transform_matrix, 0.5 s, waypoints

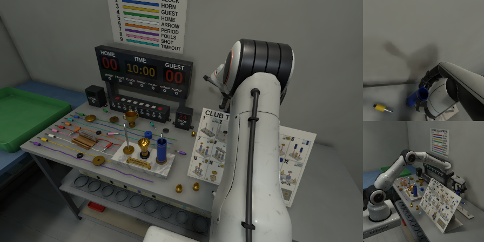R 832 11 103, 0 0 -100, 77 -64 0, 36, tips 21 36 177, 34 93 178, 9 94 178, -14 57 94, -30 56 84. Base. Camera 21 93 634, 77 16 -62, 27 -96 8
matrix: 0.637 0.771 0.000 0.832 0.771 -0.637 -0.001 0.011 -0.001 0.001 -1.000 0.103; gripper: 0.036; thumb: 0.021 0.036 0.177; index: 0.034 0.093 0.178; middle: 0.009 0.094 0.178; ring: -0.014 0.057 0.094; little: -0.030 0.056 0.084
base: 0.000 0.000 0.000

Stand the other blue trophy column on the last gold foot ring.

matrix: 0.633 0.774 -0.001 0.831 0.774 -0.633 -0.002 0.011 -0.002 0.001 -1.000 0.133; gripper: 0.018; thumb: 0.023 0.062 0.170; index: 0.032 0.081 0.175; middle: 0.008 0.083 0.174; ring: -0.014 0.058 0.085; little: -0.029 0.057 0.078
